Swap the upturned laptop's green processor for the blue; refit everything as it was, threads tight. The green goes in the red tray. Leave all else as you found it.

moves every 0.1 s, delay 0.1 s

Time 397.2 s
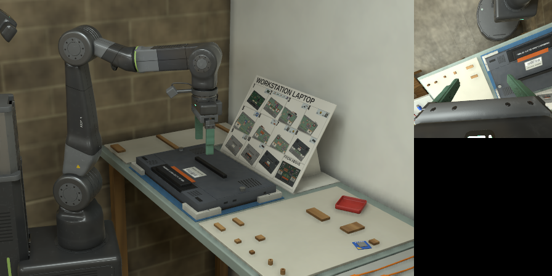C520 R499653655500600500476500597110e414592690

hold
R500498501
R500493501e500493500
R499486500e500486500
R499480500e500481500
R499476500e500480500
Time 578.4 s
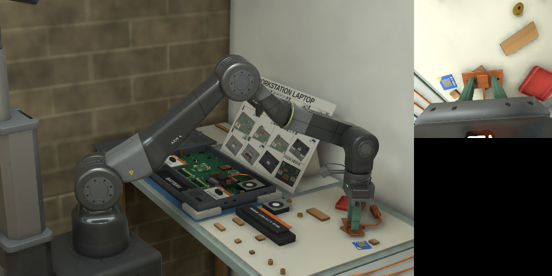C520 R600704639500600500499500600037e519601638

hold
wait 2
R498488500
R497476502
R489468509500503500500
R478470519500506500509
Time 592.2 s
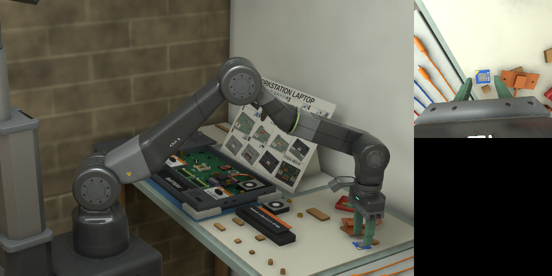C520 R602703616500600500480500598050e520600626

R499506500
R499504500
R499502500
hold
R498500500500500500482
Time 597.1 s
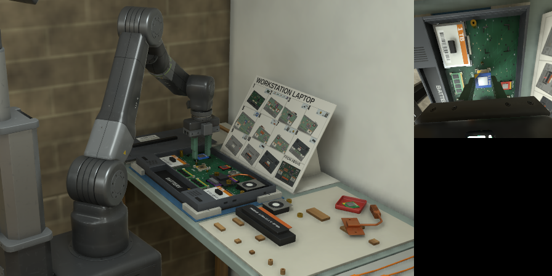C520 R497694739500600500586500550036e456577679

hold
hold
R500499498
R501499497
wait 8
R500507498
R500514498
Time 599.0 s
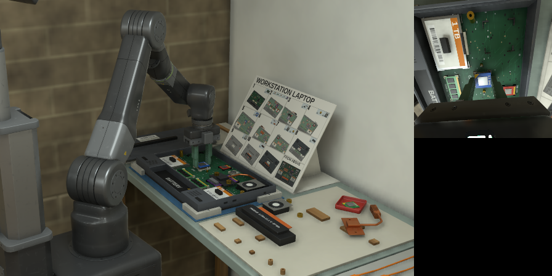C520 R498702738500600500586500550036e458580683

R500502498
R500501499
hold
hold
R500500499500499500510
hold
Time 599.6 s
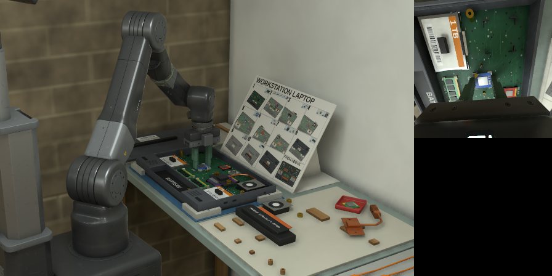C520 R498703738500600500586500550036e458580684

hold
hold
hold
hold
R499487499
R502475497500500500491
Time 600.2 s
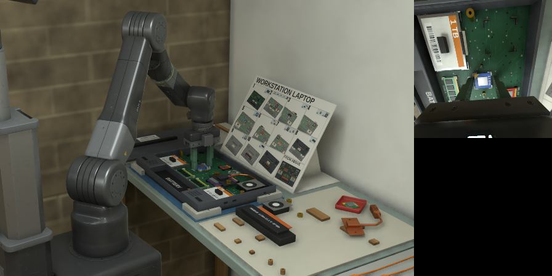C520 R498703738500600500586500551046e458580684

R511470487500497500500
R523473476500494500500
R533481467500491500500
R538489463500489500500
R540495461500488500500
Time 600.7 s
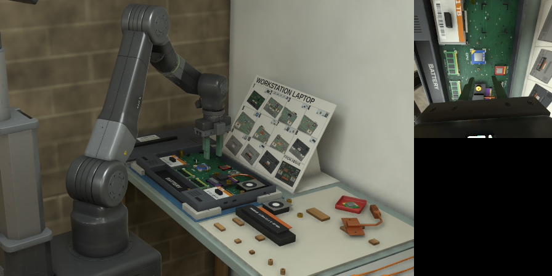C520 R509690727500600500580500560037e460574674

R540498460500488500500
R540500459500488500500
R540500460500489499500
R540499460500489499500
R540499460499488499500
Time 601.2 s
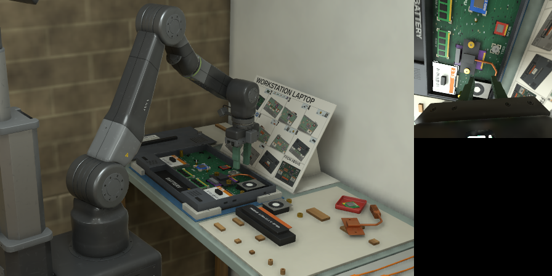C520 R530690706500600501565500576037e471573665

R540499460499488500500
R540500461500488500500
R540500461500489500500
R540499461500489499500
R540499461500488499500
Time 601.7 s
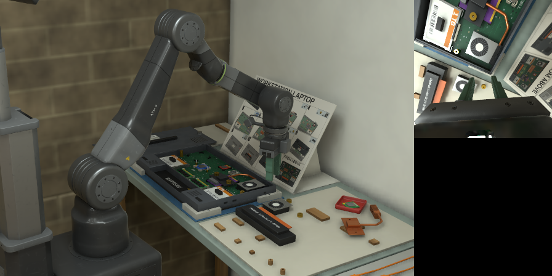C520 R553690685499600501547500588037e483575657

R539499460499488499500
R539499460499488499500
R539500461500488500500
R540500461500489500500
R540500461500489500500
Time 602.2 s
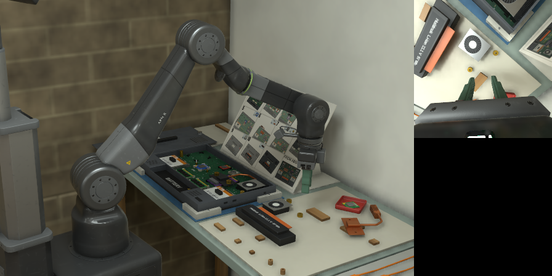C520 R574690664499600501526500597037e496581649

R539500461500488499500
R539501462499488499500
R535502465499490499500
R530505470500491500500
R521507479500494500500
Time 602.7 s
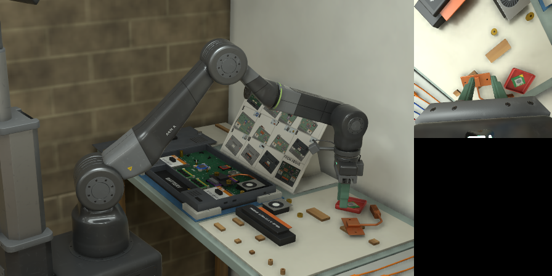C520 R595691644499600500506500600037e510591640

R513508487500496499500
R506507493
R502505497
R500503500
hold
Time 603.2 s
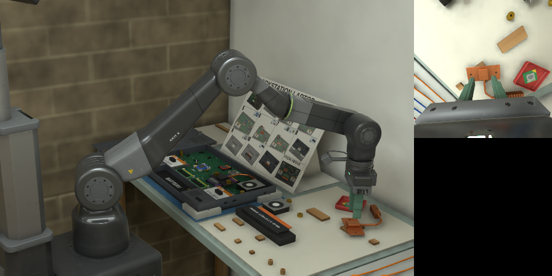C520 R601695638500600500500500600037e516597637

hold
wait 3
R498499502
R497499502
hold
hold
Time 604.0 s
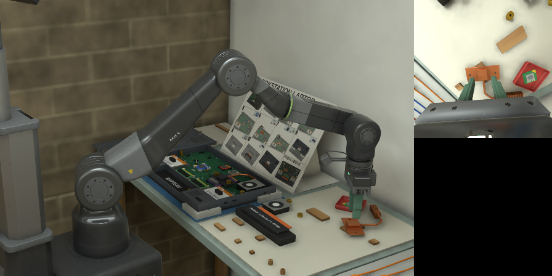C520 R601695639500600500500500600037e516597637

R499499500
hold
R499504500
R498511500
R498515500
R499514500
R499511500
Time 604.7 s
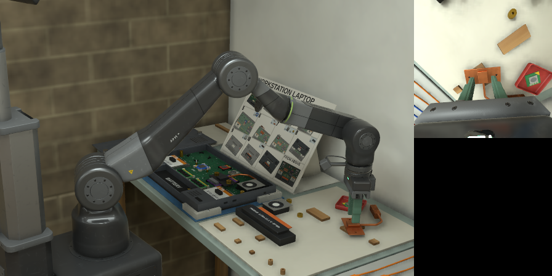C520 R600699639500600500500500600037e517599638

R498507500
R498504501
R499502501
R499501500
hold
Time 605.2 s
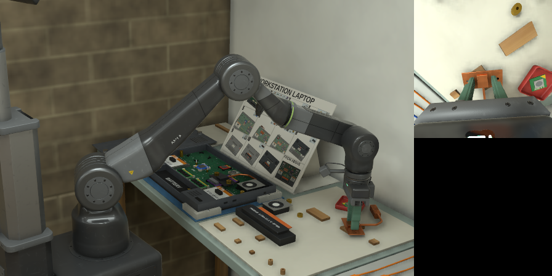C520 R600704639500600500500500600037e519601638

R499499500500499500462
hold
hold
hold
hold
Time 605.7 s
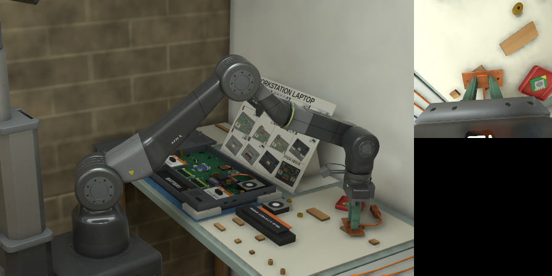C520 R601704639500600500499500600023e519601638

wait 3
R498487500
R497475500
R490465499
R479464497500498500500
R465471494500497500500
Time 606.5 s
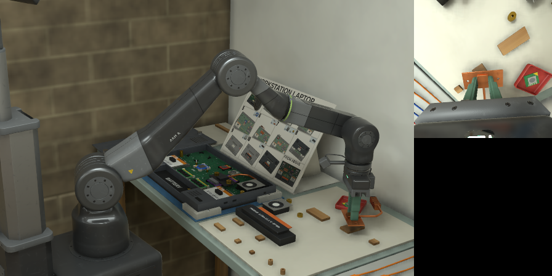C520 R600697639500600500499500600023e515596637

R453483493500496500500
R448492498500495500500
R448496506500494500500
R451499518500494500500
R455499528500494500500
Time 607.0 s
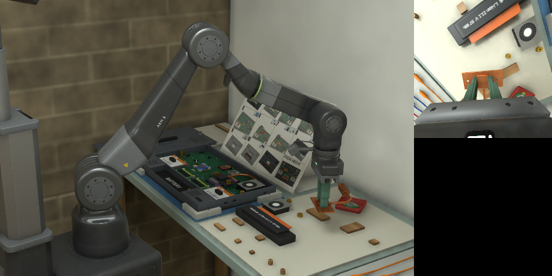C520 R576687638500600500491500600023e497578635

R461499536500494500500
R466499541500495500500
R467499543500495501500
R467498543501495501500
R468498543501495500500
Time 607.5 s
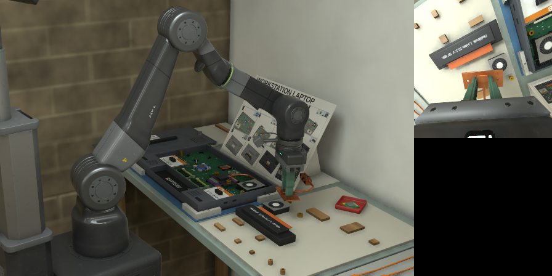C520 R555687657500600499481501598023e484571643

R468499543501495500500
R468499543501495500500
R469499543501495500500
R468499543500495500500
R468499543500495500500
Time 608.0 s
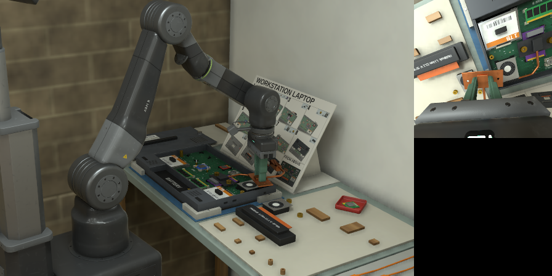C520 R539687680500600500471500596023e474569651

R468498543501495500500
R469499543501495500500
R469499543501495500500
R469499543501495500500
R468499542501495500500
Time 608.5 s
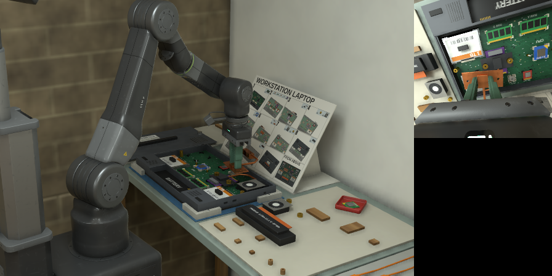C520 R522687704500600499462501593023e466569661

R468499542501495501500
R469499542501495501500
R470501541500495500500
R472502537500495500500
R477504531501496500500
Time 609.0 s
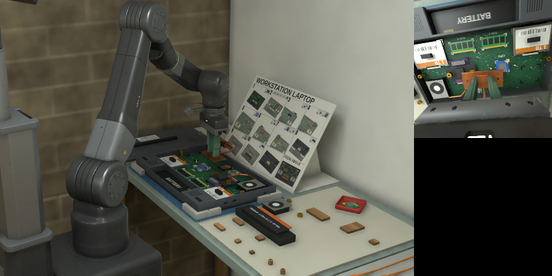C520 R507687725500600500455500589023e459572671

R485506521501497500500
R490507512
R495506505
R498506500
R500503498501500500500
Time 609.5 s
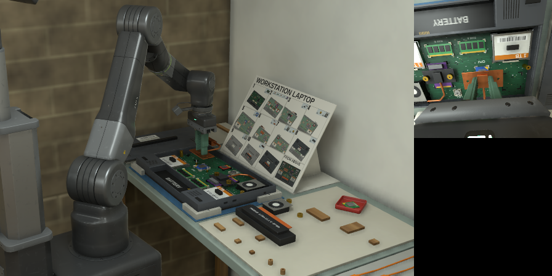C520 R498691738500600499450501586023e456576678

hold
hold
R500499499
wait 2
R501499498
R501499497
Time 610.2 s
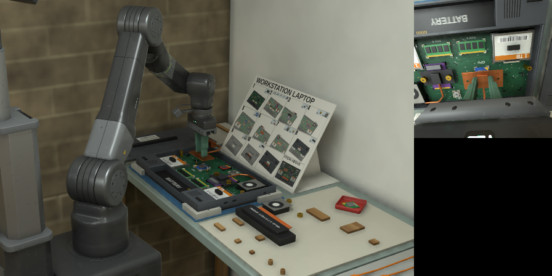C520 R497692738500600500450500586023e456576679

hold
hold
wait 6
R500506499
R500513499
R500516499
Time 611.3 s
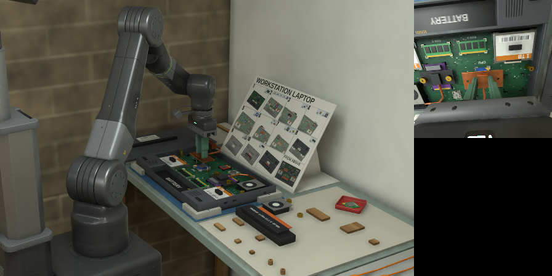C520 R498694738500600500450500586023e457576679

R499514499
R499511498
R500507498
R500504499501499500500
R500502499
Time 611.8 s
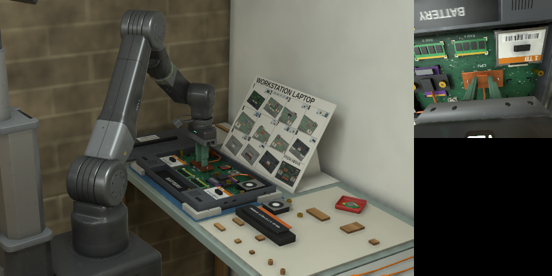C520 R498701738500600500450500586023e458579682

hold
hold
R500500499500500500512
hold
hold
hold
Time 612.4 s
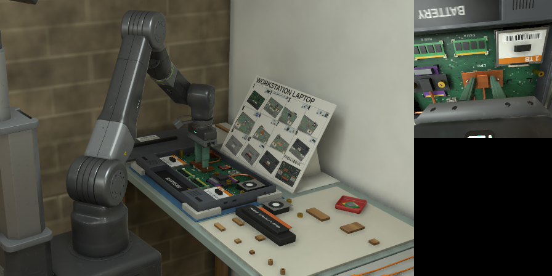C520 R498701738500600500449500586035e458580683

hold
hold
R499489498
R501478497
R508471490500501500500
R516472480500501500493
